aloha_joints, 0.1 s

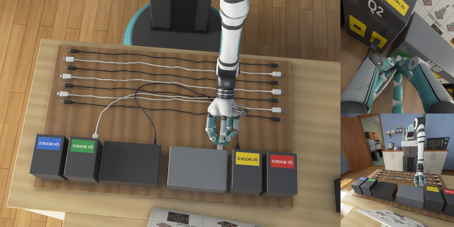R joints -22 75 93 26 -50 102, 713 178 60, 87 0 -50, -16 -95 -27, 12, tips 0 -15 146, 6 -3 142, 7 10 145, -8 13 147, -14 -3 146. Torso joints 852. Base. Camera 1075 31 1412, -31 -2 -95, -7 100 0
[-0.390, 1.313, 1.626, 0.452, -0.868, 1.786, 0.08, 0.000, -0.015, 0.146, 0.006, -0.003, 0.142, 0.007, 0.010, 0.145, -0.008, 0.013, 0.147, -0.014, -0.003, 0.146, 0.852, 0.000, 0.000, 0.000]

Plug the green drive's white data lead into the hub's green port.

[-0.386, 1.316, 1.615, 0.450, -0.858, 1.782, 0.12, 0.000, 0.010, 0.129, -0.019, 0.006, 0.120, -0.011, -0.015, 0.120, 0.012, -0.018, 0.119, 0.020, 0.006, 0.119, 0.852, 0.000, 0.000, 0.000]
